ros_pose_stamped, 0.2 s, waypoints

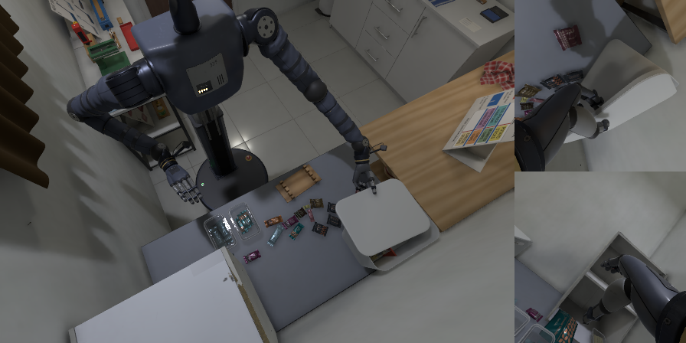R 326 -234 336, 79 4 -62, 61 13 78, 96, tips 15 -12 123, 21 106 124, 4 106 125, -13 107 122, -28 104 102. L 675 399 193, 89 -41 18, -16 8 98, 21, tips 15 -29 124, 24 -65 125, 7 -65 125, -10 -40 66, -21 -39 60. Base. Camera 744 -188 1274, -36 20 -91, 54 84 -3
right_pose: {position: {x: 0.3261, y: -0.2338, z: 0.3364}, orientation: {x: 0.589, y: 0.680, z: 0.301, w: 0.317}}
right_gripper: {position: 0.0960}
right_thumb: {thumb_x: 0.0150, thumb_y: -0.0121, thumb_z: 0.1231}
right_index: {index_x: 0.0211, index_y: 0.1057, index_z: 0.1242}
right_middle: {middle_x: 0.0040, middle_y: 0.1063, middle_z: 0.1253}
right_ring: {ring_x: -0.0125, ring_y: 0.1067, ring_z: 0.1216}
right_little: {little_x: -0.0281, little_y: 0.1044, little_z: 0.1022}
left_pose: {position: {x: 0.6751, y: 0.3994, z: 0.1933}, orientation: {x: 0.540, y: 0.346, z: 0.413, w: 0.646}}
left_gripper: {position: 0.0207}
left_thumb: {thumb_x: 0.0150, thumb_y: -0.0295, thumb_z: 0.1241}
left_index: {index_x: 0.0240, index_y: -0.0651, index_z: 0.1254}
left_middle: {middle_x: 0.0065, middle_y: -0.0653, middle_z: 0.1249}
left_ring: {ring_x: -0.0099, ring_y: -0.0401, ring_z: 0.0661}
left_little: {little_x: -0.0208, little_y: -0.0393, little_z: 0.0596}
base: {forward: 0.0000, left: 0.0000, turn_left: 0.000}

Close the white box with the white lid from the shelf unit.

right_pose: {position: {x: 0.3264, y: -0.2335, z: 0.3365}, orientation: {x: 0.590, y: 0.678, z: 0.305, w: 0.315}}
right_thumb: {thumb_x: 0.0149, thumb_y: -0.0120, thumb_z: 0.1231}
right_index: {index_x: 0.0211, index_y: 0.1056, index_z: 0.1243}
right_ring: {ring_x: -0.0126, ring_y: 0.1067, ring_z: 0.1216}
left_pose: {position: {x: 0.6760, y: 0.3994, z: 0.1939}, orientation: {x: 0.540, y: 0.348, z: 0.418, w: 0.643}}
left_gripper: {position: 0.0126}
left_thumb: {thumb_x: 0.0150, thumb_y: -0.0329, thumb_z: 0.1242}
left_index: {index_x: 0.0242, index_y: -0.0602, index_z: 0.1254}
left_middle: {middle_x: 0.0066, middle_y: -0.0613, middle_z: 0.1249}
left_ring: {ring_x: -0.0099, ring_y: -0.0402, ring_z: 0.0665}
left_little: {little_x: -0.0210, little_y: -0.0386, little_z: 0.0584}
